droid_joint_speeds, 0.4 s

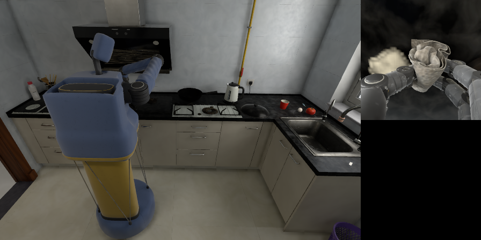R joints 101 10 -113 89 -68 2 79, 828 76 859, 15 0 -99, 0 100 0, 16, tips 0 -10 176, 15 32 177, -15 26 178. Torso joints 663. Base. Camera -1049 -522 1754, 85 0 -53, 1 -100 1

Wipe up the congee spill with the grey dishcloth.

[0.03, 0.21, -0.05, 0.15, 0.04, -0.03, -0.08, 0.99, 0.000, 0.000, 0.000, 0.000, 0.000, 0.000, 0.000, 0.000, 0.000, 0.001, 0.000, 0.000, 0.000]
